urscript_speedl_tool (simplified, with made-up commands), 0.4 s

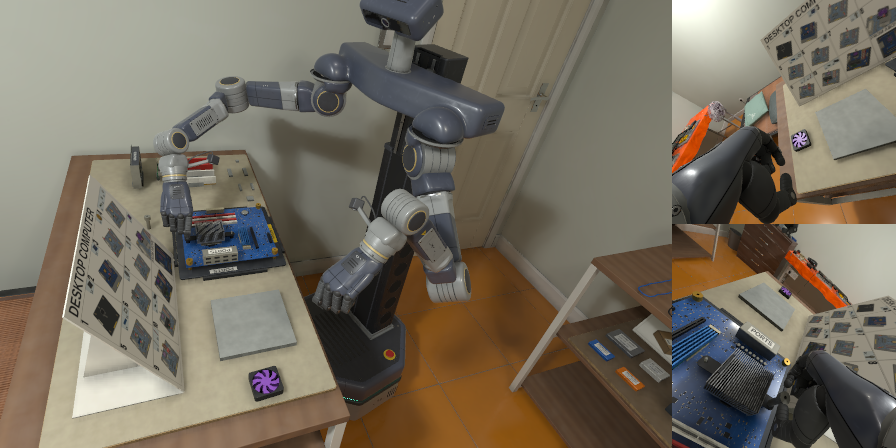R -307 720 887, -1 100 0, 34 0 -94, 12, tips 14 27 107, 18 64 108, 6 44 74, -10 41 66, -22 39 60. L 83 615 576, 0 100 0, 81 0 58, 4, tips 18 -33 107, 18 -61 108, 6 -43 74, -10 -40 66, -21 -39 59. Base. Camera 797, 8 58 81, 99 -14 0

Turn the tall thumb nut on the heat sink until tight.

right: speedl(in_tool([0.005, -0.057, 0.000, 0.00, 0.00, 0.00]), a=5)
right: rq_move(234)
right: set_thumb([0.002, 0.002, -0.003])
right: set_index([0.000, 0.000, 0.000])
right: set_middle([0.000, 0.000, 0.000])
right: set_ring([0.000, 0.000, 0.000])
right: set_little([0.000, 0.000, 0.000])
left: speedl(in_tool([0.000, 0.001, 0.000, 0.00, 0.00, 0.00]), a=5)
left: rq_move(246)
left: set_thumb([0.000, 0.000, 0.000])
left: set_index([0.000, 0.000, 0.000])
left: set_middle([0.000, 0.000, 0.000])
left: set_ring([0.000, 0.000, 0.000])
left: set_little([0.000, 0.000, 0.000])
set_base([0.000, -0.001, 0.000])
